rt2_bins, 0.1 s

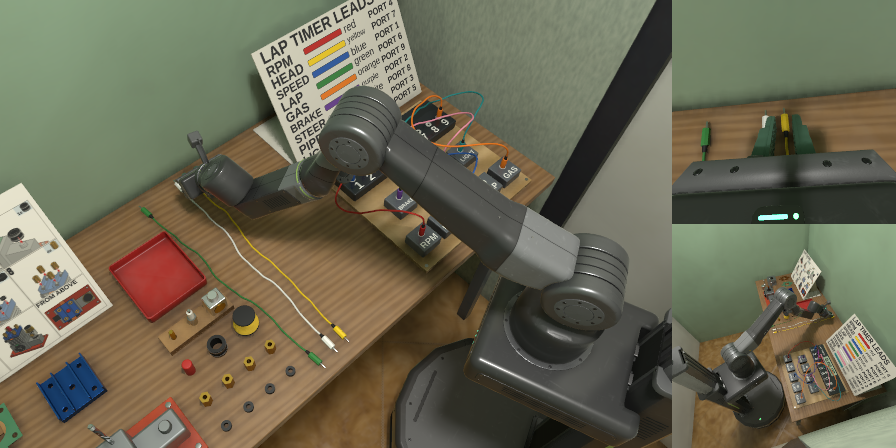R 879 -12 49, 71 -29 -64, -37 -93 0, 20. Base. Camera 235 557 1042, 24 -50 -83, -89 -45 1

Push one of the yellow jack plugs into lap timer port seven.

0 129 127 125 128 128 129 208 128 128 128
